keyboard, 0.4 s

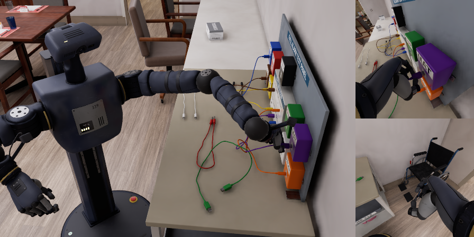R -378 716 623, 43 86 26, 52 0 -85, 14, tips 17 26 106, 17 67 108, 7 43 75, -10 40 66, -21 39 60. L 345 756 886, 47 88 -4, -21 7 -97, 3, tips 18 -36 107, 18 -63 108, 6 -45 62, -10 -43 56, -22 -42 51. Base. Camera 941, -2 57 82, 100 4 0

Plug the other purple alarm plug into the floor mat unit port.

R> x1 L> d2 f1 x3
